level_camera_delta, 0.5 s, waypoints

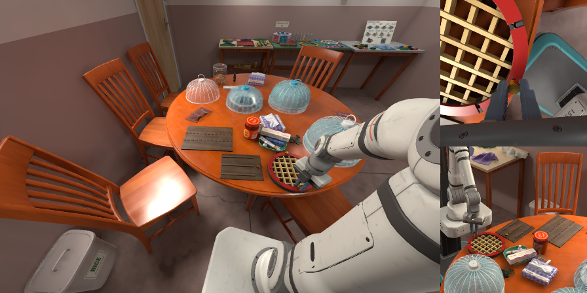R 327 545 292, 0 100 0, 45 0 -89, 15. Camera 597, 0 73 68, 100 0 0

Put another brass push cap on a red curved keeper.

R500510500500500499485
